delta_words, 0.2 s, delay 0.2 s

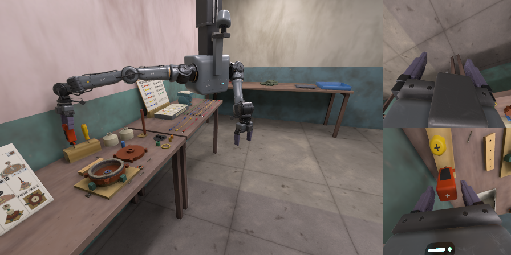R -723 361 950, -8 99 -11, 81 0 -58, 64. L 302 500 978, 0 100 0, -85 0 -53, 94. Base. Camera 1374, -1 38 93, 100 3 0

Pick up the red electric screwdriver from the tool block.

R left 1 down 4 tipaway 0 close 40 L right 0 B500500500
